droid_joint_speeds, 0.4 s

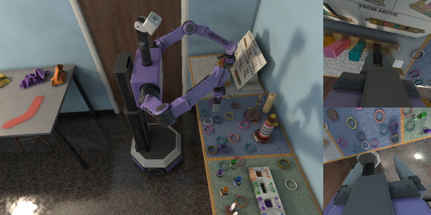R joints 147 55 55 105 -18 -119 82, 450 -270 314, 0 0 -100, 0 -100 0, 94. L joints 122 15 18 66 -6 -72 35, 625 262 103, 0 -1 -100, 8 -100 1, 25. Torso joints 708. Base. Camera 267 -1084 1263, -10 64 -77, 100 5 -9

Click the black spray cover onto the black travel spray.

[-0.03, -0.03, 0.00, -0.04, 0.00, 0.01, -0.02, 0.00, -0.07, -0.01, 0.00, -0.07, 0.01, 0.00, -0.02, 1.00, -0.001, 0.000, 0.000, 0.000]
